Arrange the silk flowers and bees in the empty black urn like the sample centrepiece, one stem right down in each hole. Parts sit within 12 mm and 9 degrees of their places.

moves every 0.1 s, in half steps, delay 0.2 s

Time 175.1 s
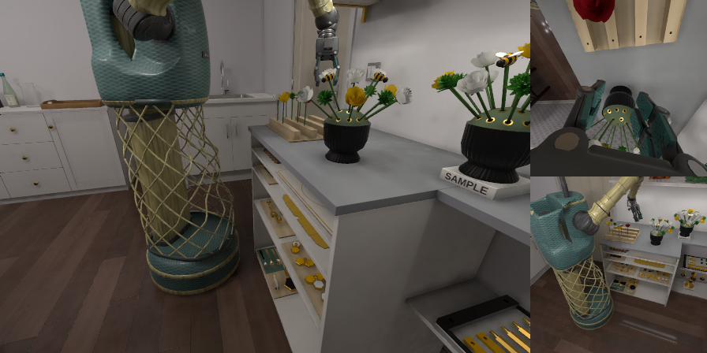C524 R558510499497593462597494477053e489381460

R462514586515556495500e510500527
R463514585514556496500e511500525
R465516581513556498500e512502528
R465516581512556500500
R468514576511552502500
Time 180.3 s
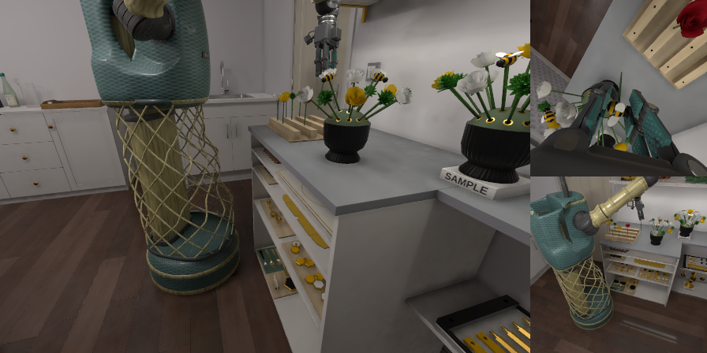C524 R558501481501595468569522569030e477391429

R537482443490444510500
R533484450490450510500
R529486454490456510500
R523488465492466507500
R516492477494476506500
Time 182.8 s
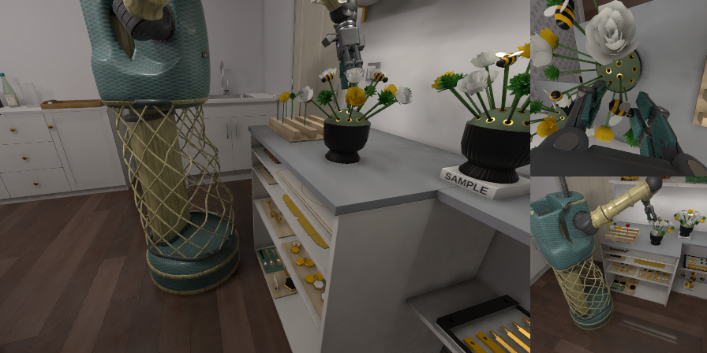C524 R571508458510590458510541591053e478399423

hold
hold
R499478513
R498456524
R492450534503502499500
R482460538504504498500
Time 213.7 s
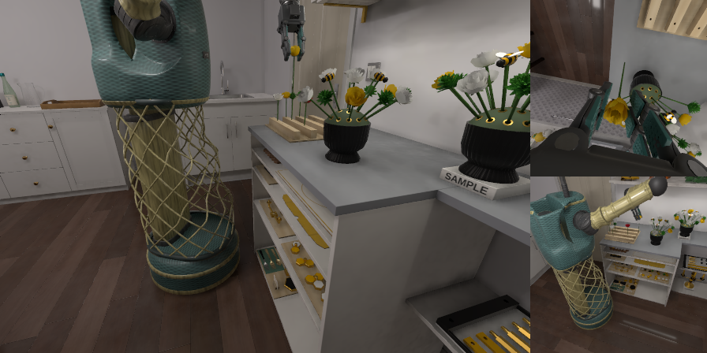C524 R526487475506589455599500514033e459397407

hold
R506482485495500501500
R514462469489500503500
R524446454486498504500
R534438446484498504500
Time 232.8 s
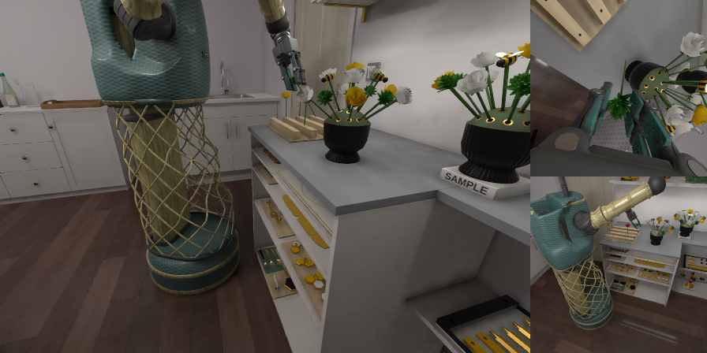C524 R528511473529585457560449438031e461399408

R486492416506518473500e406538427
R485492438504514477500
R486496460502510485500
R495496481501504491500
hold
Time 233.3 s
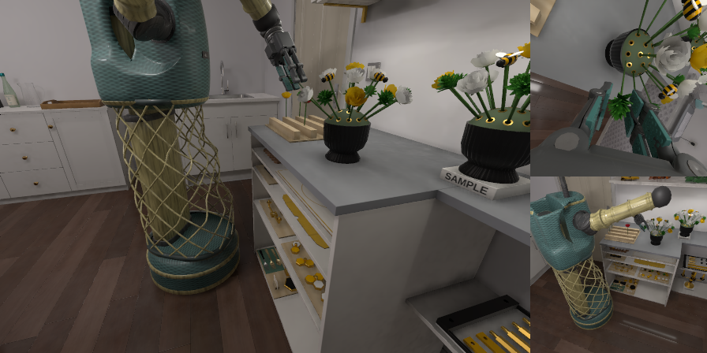C524 R525509452541580457537442428031e439407391

hold
hold
R498504499
R499508495
R503512490
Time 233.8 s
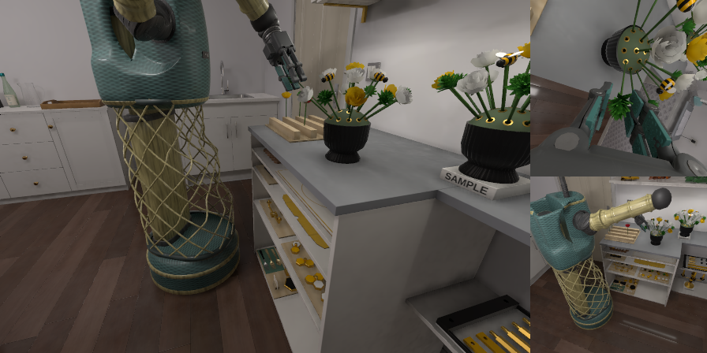C524 R524509451542580456536441428031e438407390

R511516488
R518520492
R521522496
R524524495498500499500
R522524494499500497500
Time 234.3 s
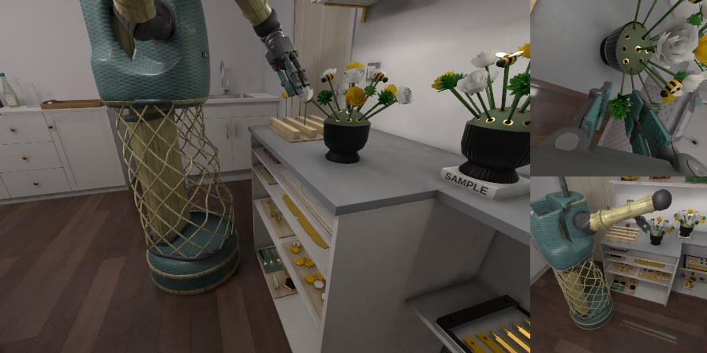C524 R528514449542580456536441428031e440410390

R518520497
R510512499501500498522
R503508502
R499506502
R497504501
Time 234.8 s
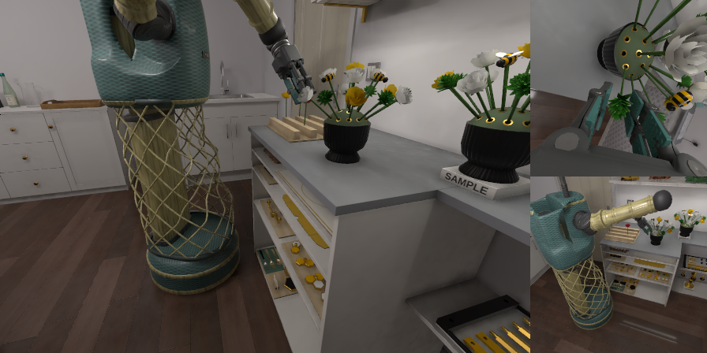C524 R532518448543579456535441428046e444412391

hold
hold
hold
hold
hold
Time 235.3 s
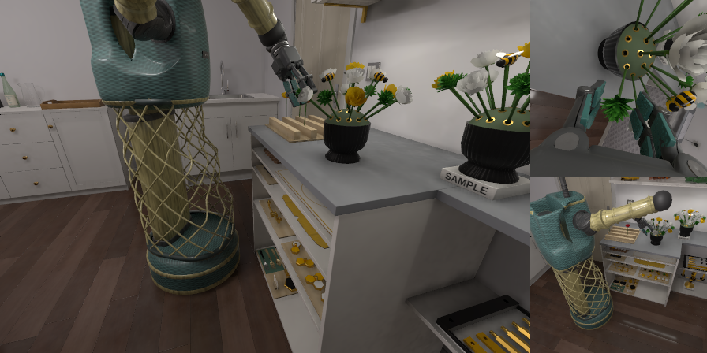C524 R531519448543579456535441428053e444412391

R485482510
R472464521
R471456530499500502500
R480456539500500504500
R498466556503498511500e528470528
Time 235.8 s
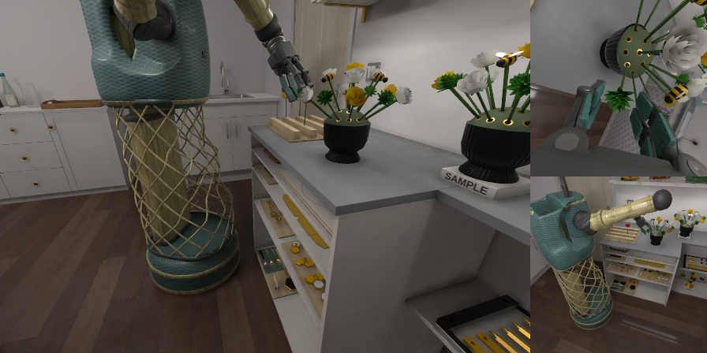C524 R527514450543579456535441428053e442410391

R516476572506498517500e556470544
R526488587507498520500e576472556
R526496598509496517500
R522502603510496515500
R516506604509494512509
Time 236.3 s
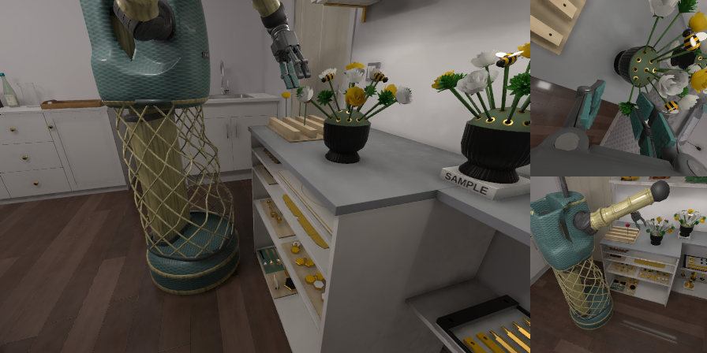C524 R530507472532586461545450426053e457401404

R516508604510494510500
R517508602510494510500e567506555
R520508602510494510500
R522508603510494510500
R522508603510494510500
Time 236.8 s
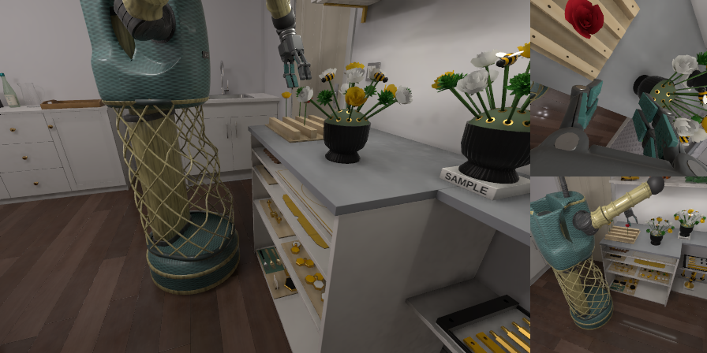C524 R535509500524592470553462425062e477400421

R518508601510494510500
R518508601511494509500e553522556
R519508603513494510500
R520510602513494510500
R520510602511494509500
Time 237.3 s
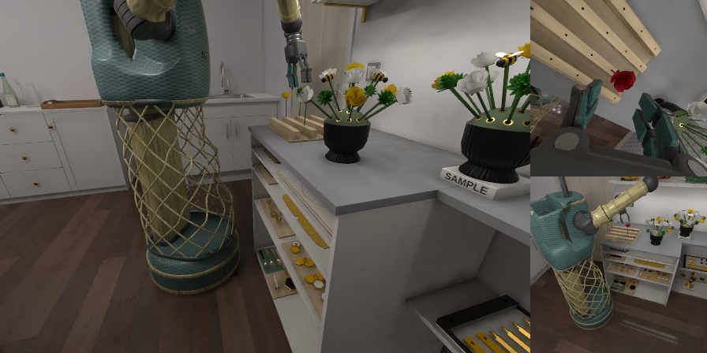C524 R540511529515597480561475425062e493404439

R519508603511494509500
R518508601511492509500
R519508599511492509500e540536558
R518508601511494509500e539540560
R518508601512494507500
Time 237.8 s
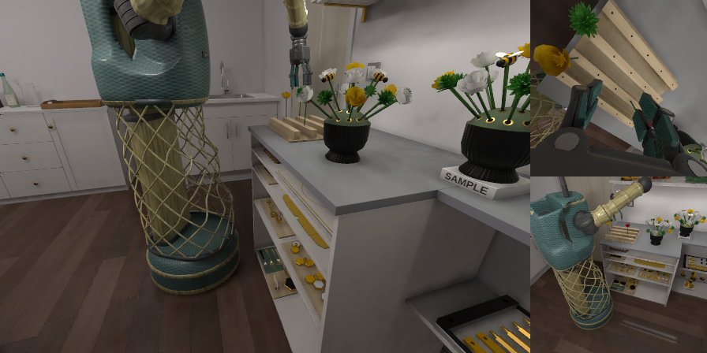C524 R544514554508599489567487427062e503409453

R519508599512494507500
R514506580510496506500
R511504557507496504500
R506502529
R502500508
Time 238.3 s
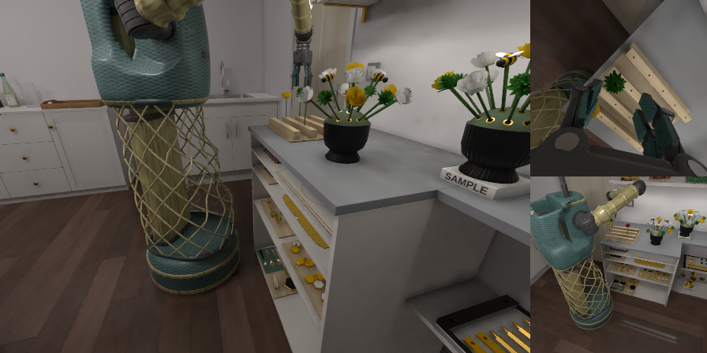C524 R549516580500600499571499430062e513420473

hold
hold
hold
hold
R498520499
R498540499
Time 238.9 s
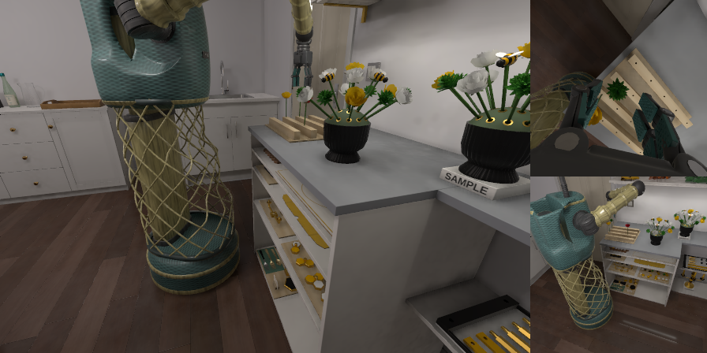C524 R549516581500600500571500430062e513420473

R498554499
R500554500
R499546502
R497536501502500501468
R498524499
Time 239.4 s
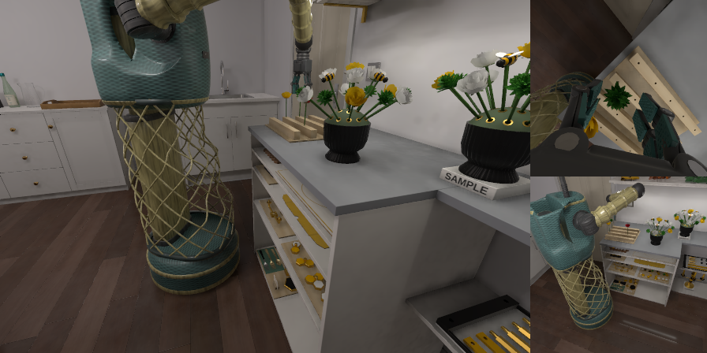C524 R549528581500600500571500430062e515427475

R501510498
hold
hold
hold
hold
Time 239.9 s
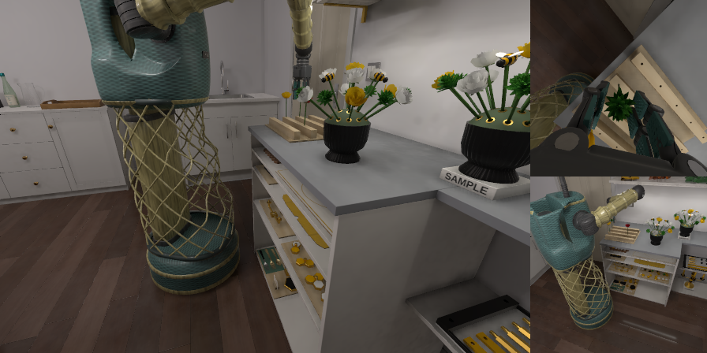C524 R549532581499600500571501430038e516429475

R500504500
hold
hold
R500480500
R500456500
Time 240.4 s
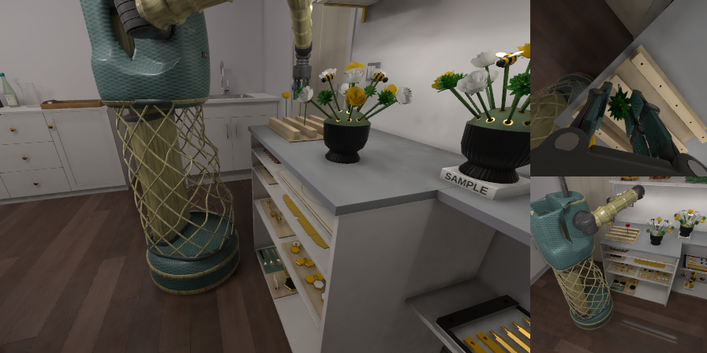C524 R549532581500600501571501430032e516429475

R501440498498500499500
R499442495
R502454476494498499500
R505470455488494497500
R507482428482492494500
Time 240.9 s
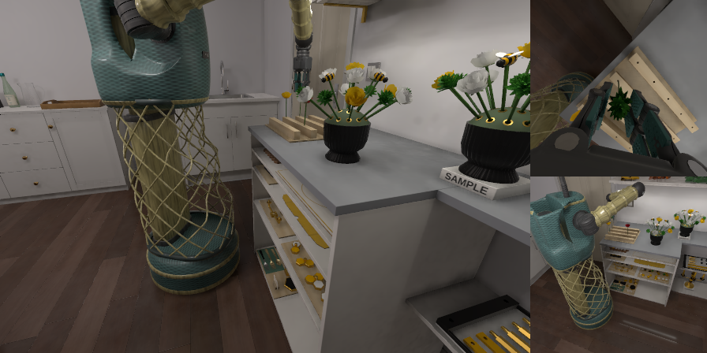C524 R549519580500600499571499430032e513421472

R509486408478490494500
R511488398475488495500e478468462
R510490395475488495500
R511492398475488495500
R511492398472488496500
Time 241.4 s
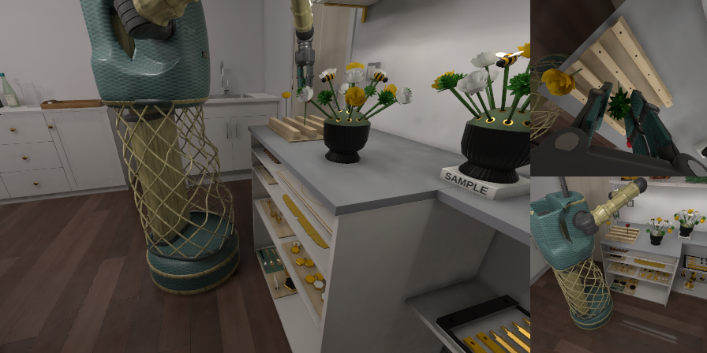C524 R552515557506598482577484438032e507412463

R508492398472488496500
R507492400474490497500
R505492399473490498500
R503492398473490498500
R503492398472490500500e477478475
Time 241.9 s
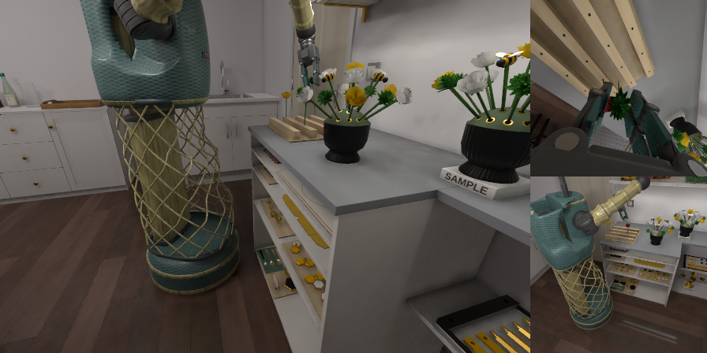C524 R554513529513591460582468453032e501403456

R501492399472490500500e479482476
R500492396472492500500
R500492396471492502500
R499494405474492501500
R500494417477492500500
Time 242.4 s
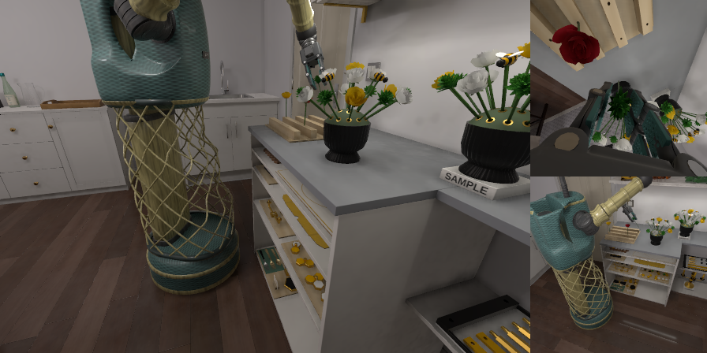C524 R554511501517578440586458470032e495397449

R499496437483494502500
R500496456487498502500
R501496478
R501498494496500500500
hold
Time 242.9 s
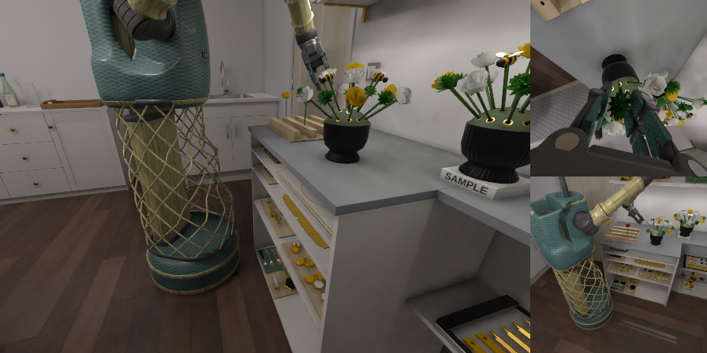C524 R554509482520568429587455481032e491394446

hold
R499500497
R500502493
R504506486
R504512481
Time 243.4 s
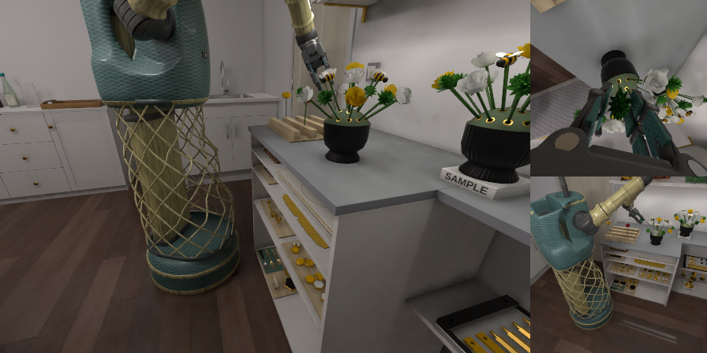C524 R554509482520567428587455482032e491394447

R505518480
R506522478498500499500
R508524479496500500500e508520493
R506526482496500500500
R504522486
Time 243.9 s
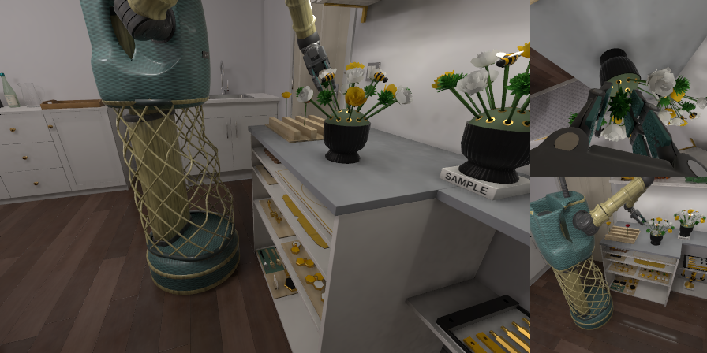C524 R556513477520566428587454482032e492396445

R503514490498500499521
R500508496
R499506502
R500504504
hold
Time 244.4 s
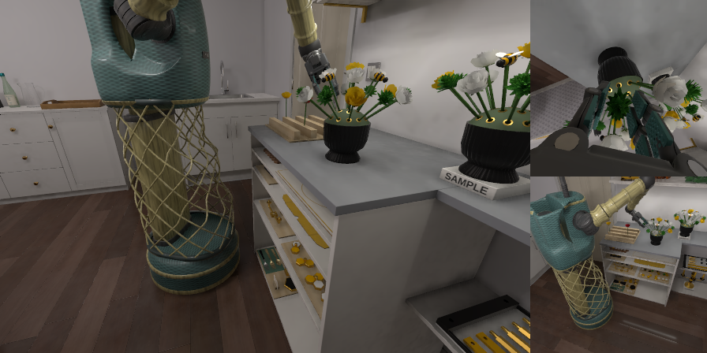C524 R557518473520564426587454483053e494400444

hold
hold
hold
hold
R493482519
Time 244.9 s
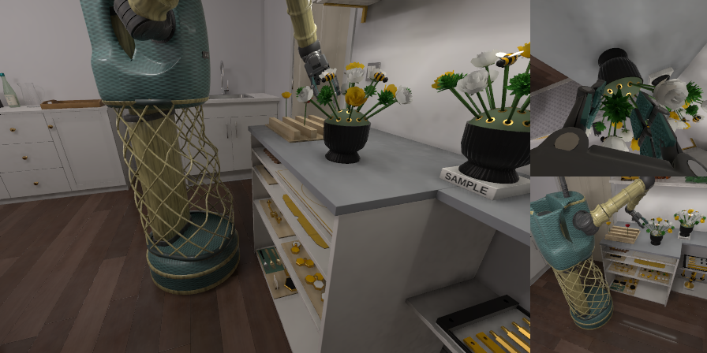C524 R557519474520564426587454483053e494400444

R488466541
R483458562502500501500
R481458577504500505500
R479472592509500508500
R478488603516498509500
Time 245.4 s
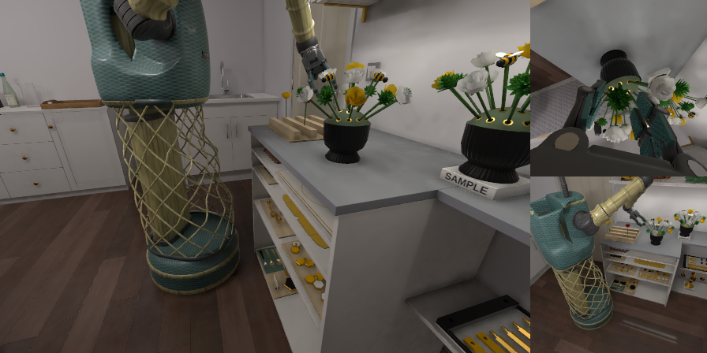C524 R554512484520565427587454483053e494395450

R476500606519498511500e518512524
R473506607521498512509e522520522
R472510609523498513500
R473512607523498513500
R473512607523498513500
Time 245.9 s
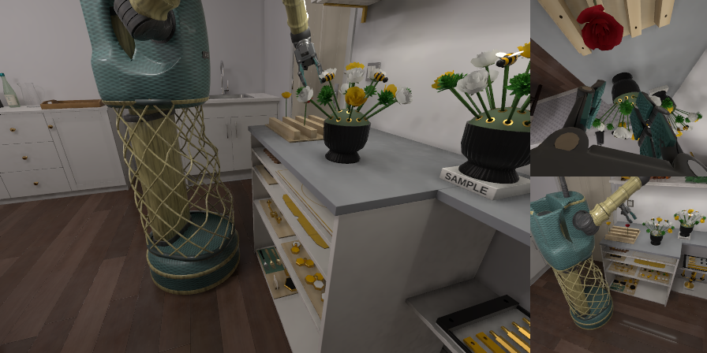C524 R547510512514577438591466478057e499397458

R472512609523498513500
R472512609524498511500
R473512607524498511500
R473512607524498511500e526540527
R473512607524498511500
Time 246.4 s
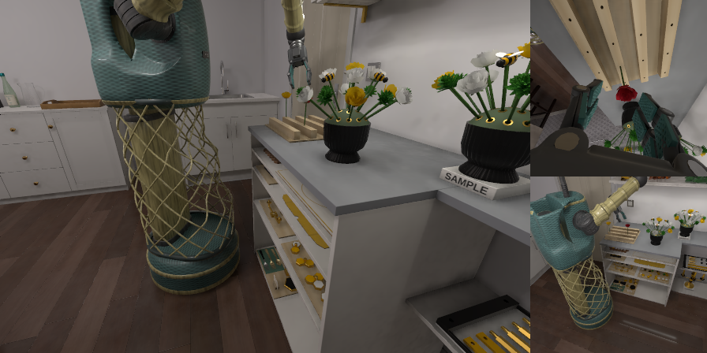C524 R539513541506590456595481475062e505404467

R474512610525498512500
R474510605524498511500
R479508585520498509500
R483508562515498506500
R490504533
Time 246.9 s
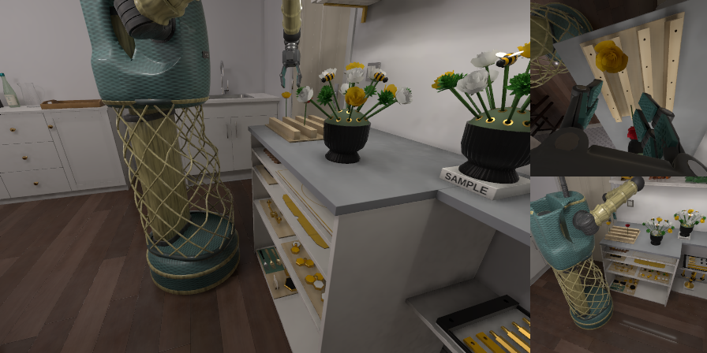C524 R533515567498596473596495474062e511412475

R497502510503500502500
hold
hold
R503520499
R502540501
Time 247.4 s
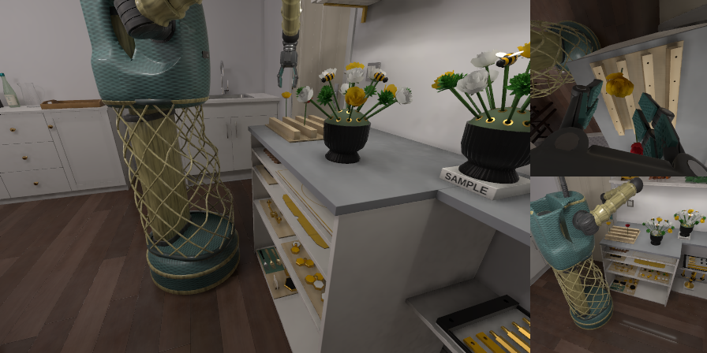C524 R531516576495598480597500475062e513415478

R502552501
R500552500
R498548499
R500540500500500500470
R499522502
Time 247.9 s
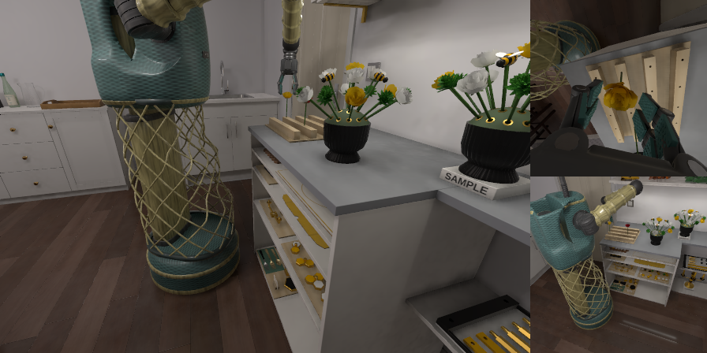C524 R531528575494598480597500475062e515422480

R500510500
hold
hold
hold
hold
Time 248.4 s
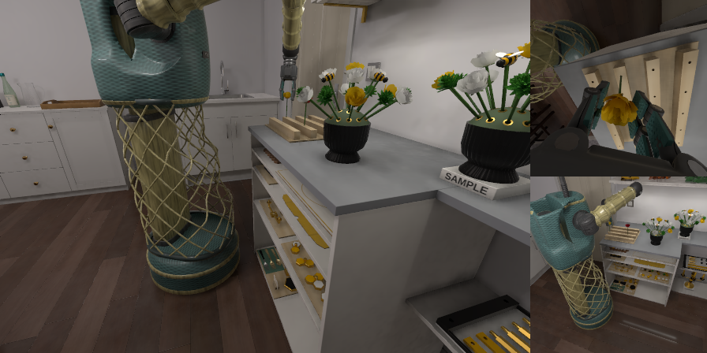C524 R531532576494598480597500475038e516424480

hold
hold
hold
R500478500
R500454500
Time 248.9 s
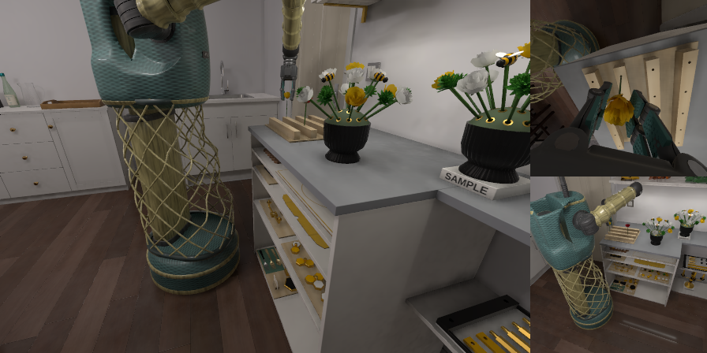C524 R531532576494598480597500475033e516424480

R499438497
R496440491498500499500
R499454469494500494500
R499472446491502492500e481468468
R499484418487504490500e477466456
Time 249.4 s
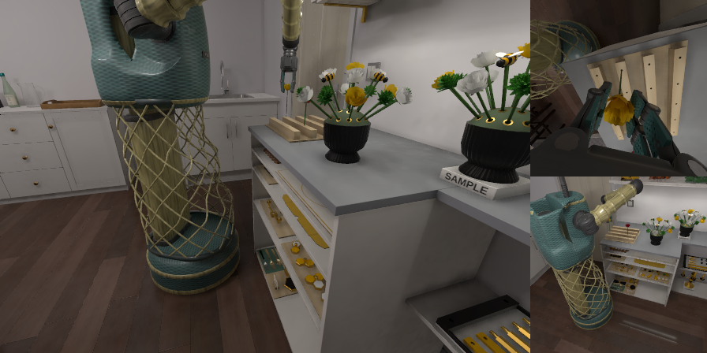C524 R531519574496598479597499475034e512415477

R499488398483504486500e472462452
R498490395481504485500e470458452
R498492395481504485500
R500492396481504485500
R500492392482504483500
